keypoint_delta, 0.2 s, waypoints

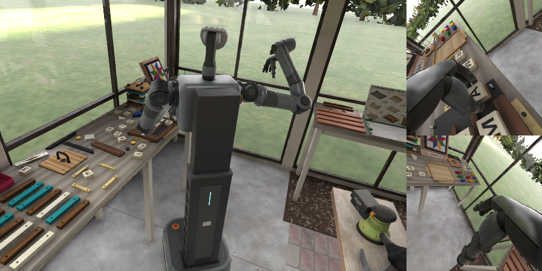R 454 447 1586, 0 100 0, -23 0 97, 96, tips 17 -13 122, 29 106 123, 6 107 125, -18 107 121. L -158 855 1691, 1 100 -2, -38 -1 -92, 35, tips 17 -20 124, 26 -71 125, 6 -71 125, -14 -42 56. Base. Camera 1744, 4 51 86, 100 -8 0

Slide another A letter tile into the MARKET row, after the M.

R500500500 L499509497506501513495500487t501480495i499510498m500510497r500500501 B500500500
